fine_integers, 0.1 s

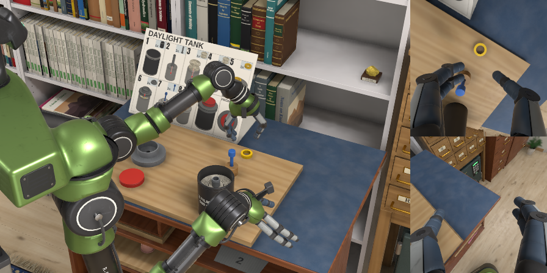R 571 -299 141, 69 -31 -66, -41 -91 0, 124, tips 0 -71 145, 12 70 146, -12 70 147. L 778 43 129, 11 5 -99, 69 -72 4, 50, tips 0 34 145, 12 -33 147, -12 -33 146. Camera -373 -1104 1313, 53 61 -59, 75 -66 -1
57113,-29898,14069,26465,-5727,12052,12411,0,-7136,14526,1152,6972,14647,-1151,6998,14656,77783,4295,12907,-29065,-11635,-1843,5001,0,3397,14548,1152,-3318,14683,-1152,-3309,14616

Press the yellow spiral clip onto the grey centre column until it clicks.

57101,-29903,14076,26468,-5726,12053,12376,0,-7130,14531,1151,7009,14636,-1151,6984,14637,80765,6016,10094,-28061,-13712,-39,5024,0,3369,14554,1152,-3292,14712,-1151,-3343,14621
